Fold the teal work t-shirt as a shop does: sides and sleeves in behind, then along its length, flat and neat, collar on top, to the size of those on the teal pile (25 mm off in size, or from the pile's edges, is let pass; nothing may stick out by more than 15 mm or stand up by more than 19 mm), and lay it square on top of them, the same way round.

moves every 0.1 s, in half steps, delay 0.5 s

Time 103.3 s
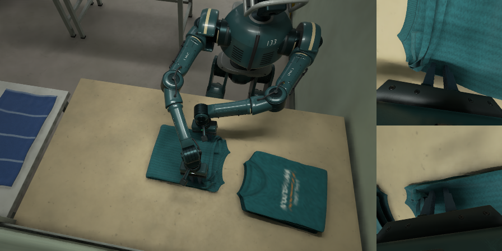C562 R512779327514597479403518519026e484706408 L524781382517598493404518520021e587709391

R514504498501500504539 L516504498501500504540
R517502496502500502500 L516504498502500502535
R515504496502500502500 L517502496
R517504496500500502500 L517502496502500500500
R514502498 L517504496
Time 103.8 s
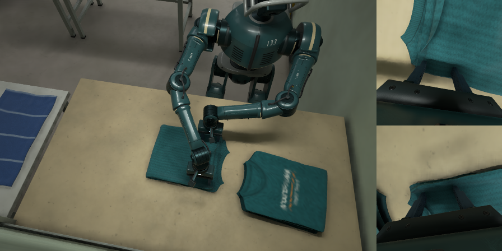C562 R516779326505598481402509519071e490705405 L528781381507600495402508520066e597709386

R512502498500500500500 L512504498500500500500
R510502498 L510504498500500500500
R506502499500500500500
hold
hold
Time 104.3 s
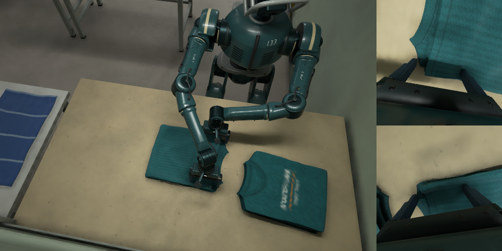C562 R520780326501598482402505519110e495706404 L533781380504600496402505520110e603709383

R502496498500500498460 L502496500500500498460
R502486498500500498460 L504486501500500498460
R502476498500500500460 L504476499498500498460
R502468500500500500460 L502466498498498498460
R502462498500500498460 L502458500500498498460
